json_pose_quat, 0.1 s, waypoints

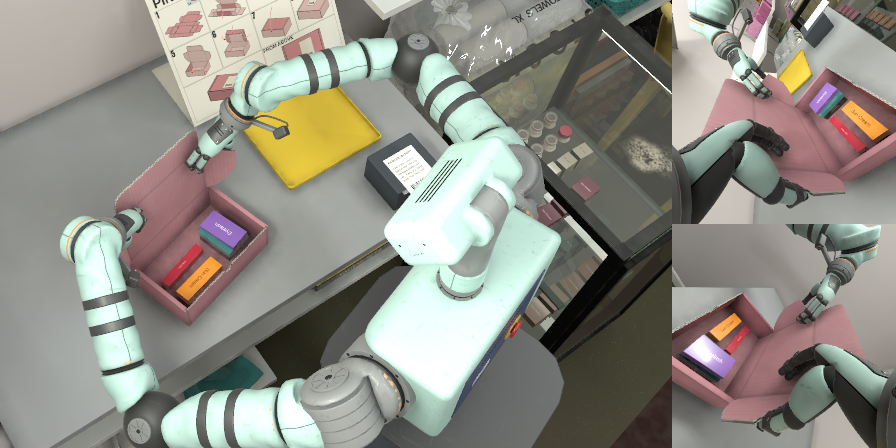R 551 -43 1043, 23 -5 -97, 22 98 0, 53, tips 10 4 104, 18 68 105, 5 71 105. L 553 183 1044, 23 6 -97, -21 98 1, 49, tips 10 -9 104, 18 -69 105, 5 -71 105. Base. Camera -76 549 2340, 24 -42 -87, -80 -60 7
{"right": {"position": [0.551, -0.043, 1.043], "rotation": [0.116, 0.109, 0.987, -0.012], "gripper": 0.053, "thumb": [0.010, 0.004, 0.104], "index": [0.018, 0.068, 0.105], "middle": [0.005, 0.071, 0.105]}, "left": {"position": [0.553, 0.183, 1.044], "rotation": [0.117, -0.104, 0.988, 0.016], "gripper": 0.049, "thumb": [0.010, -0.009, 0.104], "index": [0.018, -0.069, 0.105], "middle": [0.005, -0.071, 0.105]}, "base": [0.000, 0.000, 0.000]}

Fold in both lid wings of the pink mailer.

{"right": {"position": [0.545, -0.035, 1.043], "rotation": [0.073, 0.284, 0.956, -0.021], "gripper": 0.049, "thumb": [0.013, 0.003, 0.105], "index": [0.018, 0.063, 0.105], "middle": [0.003, 0.065, 0.105]}, "left": {"position": [0.548, 0.173, 1.044], "rotation": [0.076, -0.275, 0.958, 0.022], "gripper": 0.043, "thumb": [0.012, -0.007, 0.104], "index": [0.018, -0.064, 0.105], "middle": [0.003, -0.066, 0.105]}}
